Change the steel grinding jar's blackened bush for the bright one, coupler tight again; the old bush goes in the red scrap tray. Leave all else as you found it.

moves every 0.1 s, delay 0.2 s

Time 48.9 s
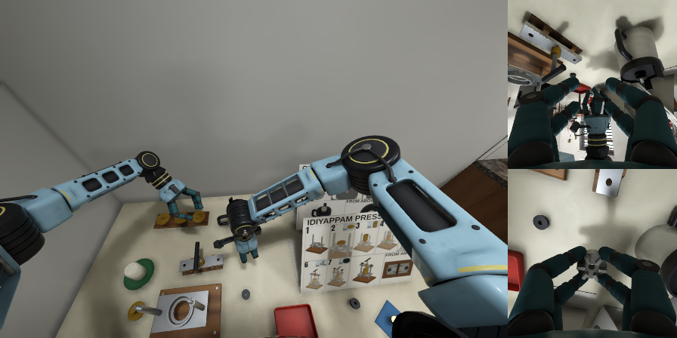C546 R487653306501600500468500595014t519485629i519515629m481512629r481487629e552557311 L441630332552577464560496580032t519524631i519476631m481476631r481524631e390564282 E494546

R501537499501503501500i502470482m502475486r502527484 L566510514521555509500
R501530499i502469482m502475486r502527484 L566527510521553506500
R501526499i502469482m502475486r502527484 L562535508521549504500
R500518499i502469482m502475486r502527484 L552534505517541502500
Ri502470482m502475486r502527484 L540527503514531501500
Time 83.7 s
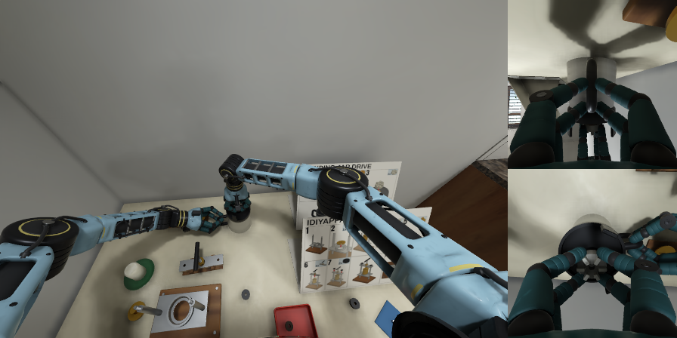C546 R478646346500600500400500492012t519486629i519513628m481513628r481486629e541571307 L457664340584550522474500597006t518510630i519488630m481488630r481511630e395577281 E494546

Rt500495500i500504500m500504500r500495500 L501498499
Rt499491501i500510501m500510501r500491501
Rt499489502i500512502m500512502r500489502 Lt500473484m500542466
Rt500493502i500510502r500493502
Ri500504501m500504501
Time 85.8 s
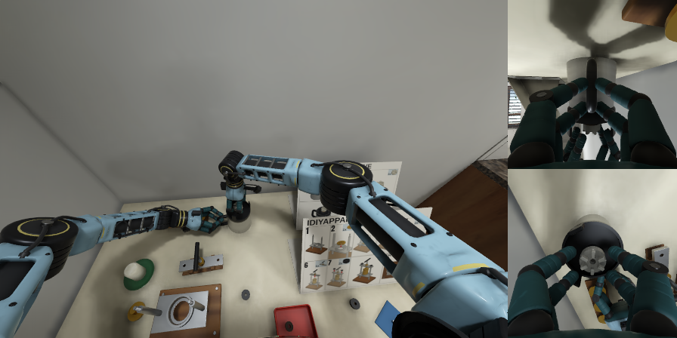C546 R478642346500600500494500400039t519473631i519527631m481527631r481473631e542568308 L457664340583550522474500597006t518510630i519488630m481488630r481511630e395577280 E494546

R501499498500430501500
R501499499500430501500
R502499499500430500500
R502499499500430500500 Lt500474485
R502499499500429500500
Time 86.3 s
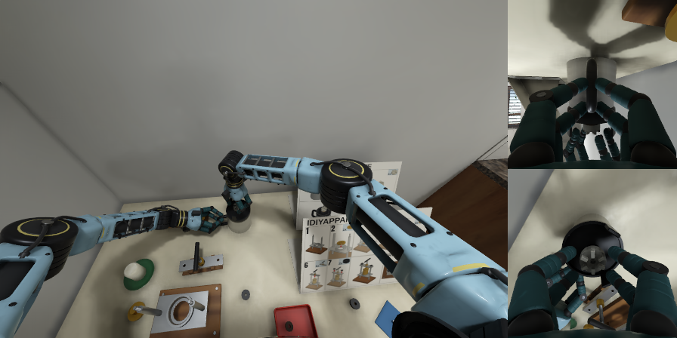C546 R478642346500600500580500440039t519473631i519527631m481527631r481473631e542567308 L457664340584550522474500597006t519510630i519488630m481488630r481511630e395577280 E494546

R501499499500429500500
R501499499500430501500
R501499498500430501500
R501499498500430501500
R501499498500430500500
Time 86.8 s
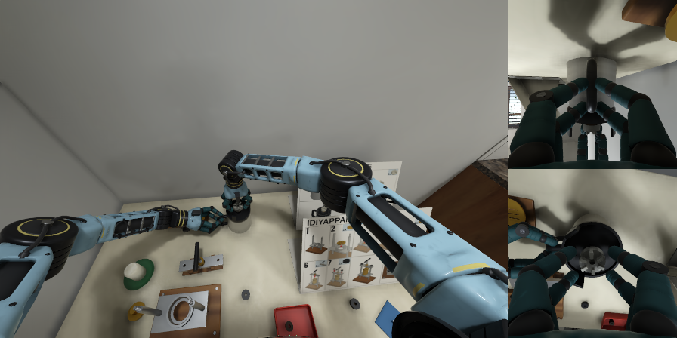C546 R478642346501600500594500533039t519473631i519527631m481527631r481473631e542566308 L457664340584550522474500597006t519510630i519488630m481488630r481511630e395577280 E494546

R501499499500430500500
R501499499500430500500
R502501499500430501500
R502503499500430501500
R502506499500430500500
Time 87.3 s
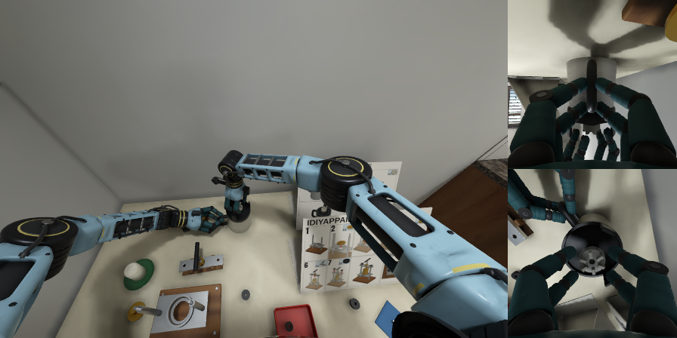C546 R478642346501600500525500597039t519473631i519527631m481527631r481473631e542565308 L457664340584550522474500597006t519510630i519488630m481488630r481511630e395577280 E494546

R502508499500432500500t500506500i500494500m500494500r500505500
R501507498500442500500t500512500i500488500m500489500r500511500
R501506498500456500500t500508500i500492500m500495500r500509500
R501504498500473500500t500508498i500486496m500486496r500513497
Rt500518492i500471486m500470486r500528487
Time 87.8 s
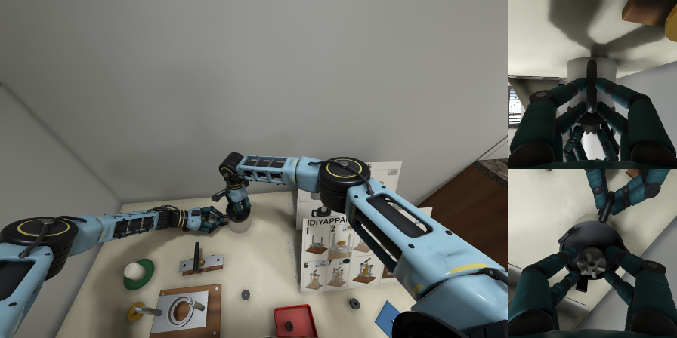C546 R479645346500600500437500577029t519478631i519523631m481522631r481477631e541566308 L457664340583550522474500597006t519510630i519488630m481488630r481511630e395577280 E494546

R501500499t500524487i500464478m500463478r500535479
Rt499518491i500472485m500473485r500528485
Rt499516492m500475486
Rt499516493
Rm500474486r500528485 Lt500474486i500541465
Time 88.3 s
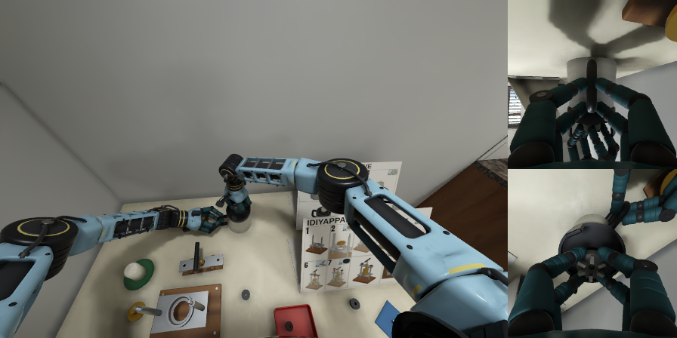C546 R478646346500600500420501560012t520486629i519514630m481513630r481485630e540567308 L457664340584550522474500597006t519510630i519488630m481488630r481511630e395577280 E494546

hold
R502498498t499517492i500472484m500473485r500529484
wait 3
R501498499500513500500
R501499499500528500500
R501499499500545500500
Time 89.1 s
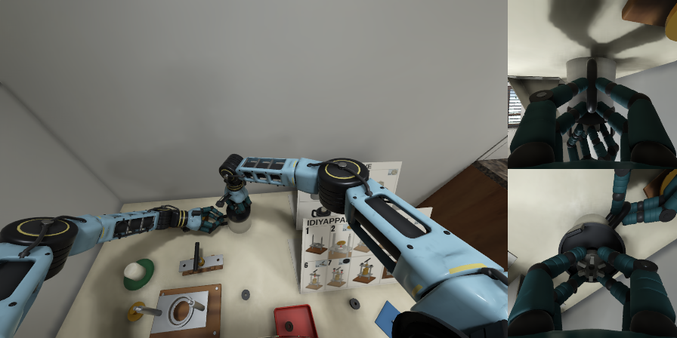C546 R478646346500600500421500561012t520486629i519514630m481513630r481485630e541567308 L457664340583550522474500597006t519510630i519488630m481488630r481511630e395577280 E494546

R502500499501558500500
R502500499501565500500
R501500499501568500500
R501500499500570501500
R501500499500570501500
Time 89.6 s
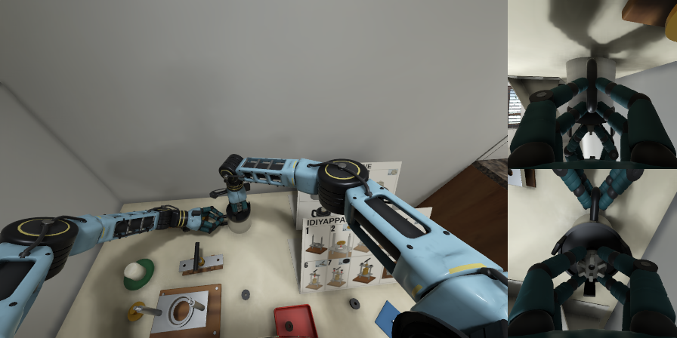C546 R479646346501600500477500597012t520486629i519514630m481513630r481485630e541567308 L457664340583550522474500597006t519510630i519488630m481488630r481511631e395577281 E494546

R501500499500570500500
R501500498500570500500
R501500498500570500500
R501500499501570500500
R501499499501570500500
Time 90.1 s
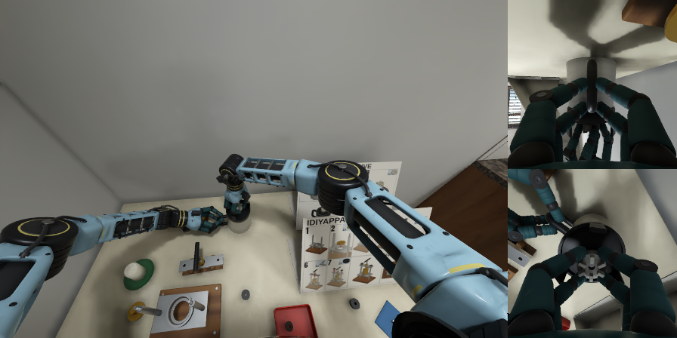C546 R478646346500600499568500573012t520486629i519514630m481513630r481485630e541568307 L457664340583550522474500597006t519510630i519488630m481488630r481511631e395577281 E494546

R501499499500570500500
R501500499500570500500
R501500499500570500500
R501500499500570500500
R501500499501570500500
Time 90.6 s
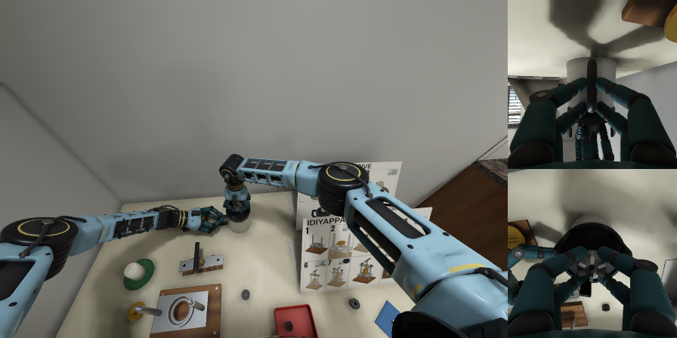C546 R478646346500600499599500485012t520486629i519514630m481513630r481485630e541569307 L457664340583550522474500597006t519510630i519488630m481488630r481511631e395577281 E494546

R501500499501571500500
R501500499500571500500
R501500499500570500500
R501500500500570500500
R502500499500570500500
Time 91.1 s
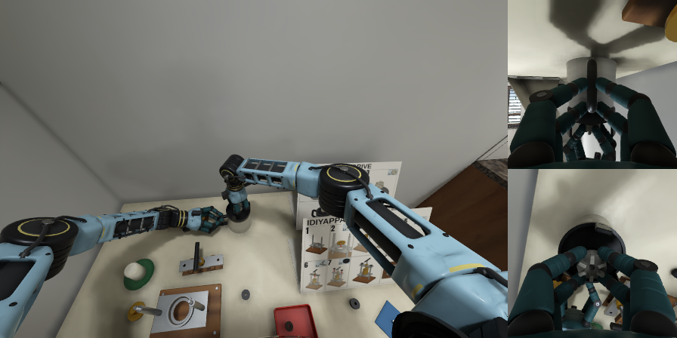C546 R478646346500600500542500409012t520486629i519514630m481513630r481485629e542570307 L457664340583550522474500597006t519510630i519488630m481488630r481511631e395577281 E494546

R502500499500570500500
R502500499500570500500t499516493i501472484m501473484r501529483
R502500500500570500500e497500500
R502500499500570500500
R502500499500570500500
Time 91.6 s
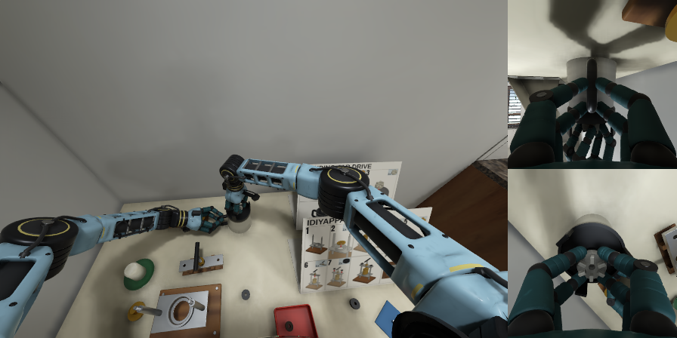C546 R478646346500600500449500414012t520486629i519514630m481513630r481485629e542571307 L457664340583550522474500597006t519510630i519488630m481488630r481511631e395577281 E494546

R502499499500570500500
R502499499500568500500t499513495i501478489m501478489r501523489
R502499499500558500500t500504499i500492497m500492497r500508497
R501498499500544500500t500499500i500501500m500501500r500499500
R501498499500527500500t500497500i500503500m500503500r500497500
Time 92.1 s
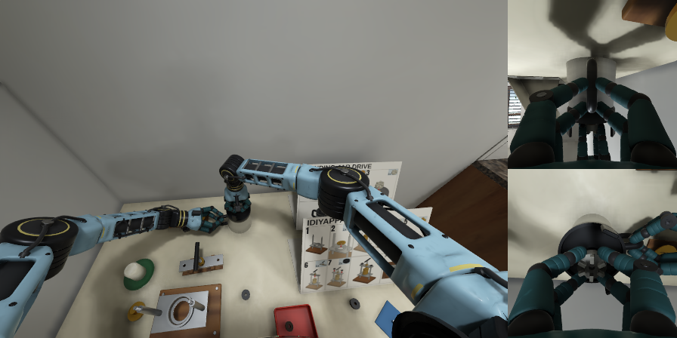C546 R478646346500600500400500493013t520486629i519514630m481513630r481485630e542571307 L457664340583550522474500597006t519510630i519488630m481488630r481511630e395577281 E494546

R501499499500514500500t500495500i500504500m500504500r500495500
Rt499490500i500510500m500511500r500490500
Rt499488501i500512501m500512501r500490501
Rt499494501i500509501m500508501r500494501
Ri500503501
